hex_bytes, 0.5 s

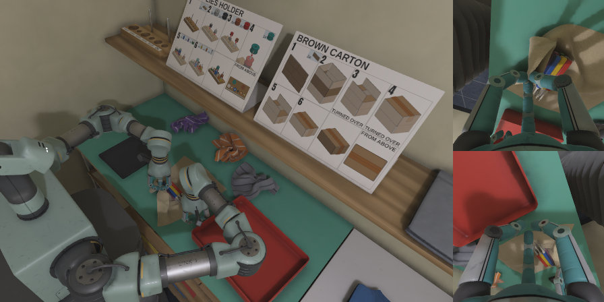R -57 944 574, 0 100 1, -95 0 30, 10, tips 0 -13 147, 11 7 147, -11 7 147. L -211 965 725, -8 99 -10, -8 9 99, 0, tips 0 9 144, 6 -5 143, -7 -5 143. Base. Camera 1043, 4 71 70, 100 -6 0

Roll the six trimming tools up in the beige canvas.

800800800800800800ED180080080080080080080080080078A8F27A088888197CC2D800800800800800800800800800800800800
